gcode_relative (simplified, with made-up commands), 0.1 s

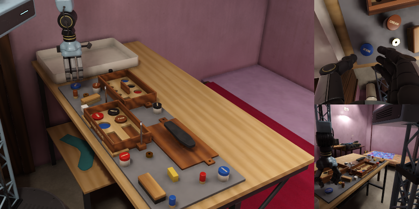R 168 508 94, 0 -1 -100, 49 -87 0, 55, tips 0 -40 176, 30 38 178, 0 38 178, -30 38 178. Camera 889 -1025 891, -16 85 -51, 98 20 2

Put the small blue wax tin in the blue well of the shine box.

G91 G1 X2.1 Y0.7 Z-10.4 A0.0 B0.0 C0.0 S56.5
M100 (middle) 0.0 0.9 0.1
M100 (ring) 0.0 2.5 0.1
